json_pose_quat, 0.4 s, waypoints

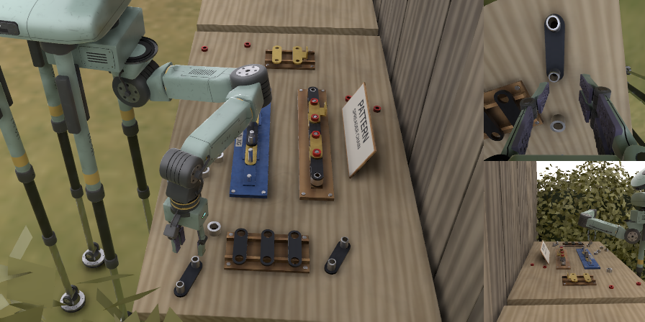R 492 -441 59, 0 0 -100, -98 17 0, 46. Base. Camera 796 -1255 1125, -16 71 -68, 98 21 -1
{"arm": {"position": [0.492, -0.441, 0.059], "rotation": [0.000, -0.643, 0.766, 0.000], "gripper": 0.046}, "base": [0.000, 0.000, 0.000]}

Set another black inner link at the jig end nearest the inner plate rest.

{"arm": {"position": [0.492, -0.440, 0.060], "rotation": [0.000, -0.643, 0.766, -0.001]}, "base": [0.002, -0.046, 0.000]}
